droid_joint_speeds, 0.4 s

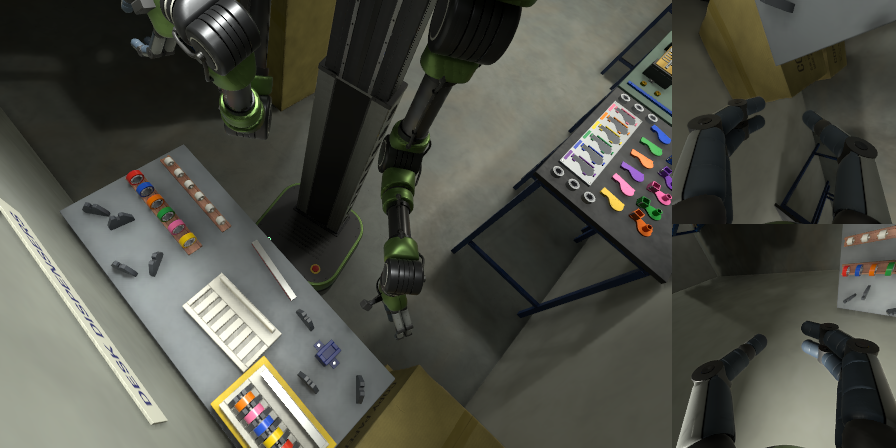R joints -29 31 130 52 106 29, 386 -249 1457, 1 -74 -67, 32 64 -70, 38, tips 0 -28 146, 12 27 147, -12 27 147. L joints 26 -4 107 -6 -110 25, 418 450 990, 27 53 -81, -56 -59 -58, 41, tips 0 30 146, 12 -29 147, -12 -29 147. Torso joints 806. Base. Camera 740 271 1916, -45 -10 -89, -51 84 17

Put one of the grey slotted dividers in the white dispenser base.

[-0.12, -0.77, -0.09, 0.69, -0.51, 0.54, 0.86, 0.000, 0.020, -0.004, 0.000, -0.017, -0.003, 0.000, -0.017, -0.003, -0.03, 0.37, -0.43, 0.35, 0.06, 0.79, 1.00, 0.000, -0.039, -0.013, 0.000, 0.030, -0.009, 0.000, 0.030, -0.009, 0.000, 0.000, 0.000, 0.000]
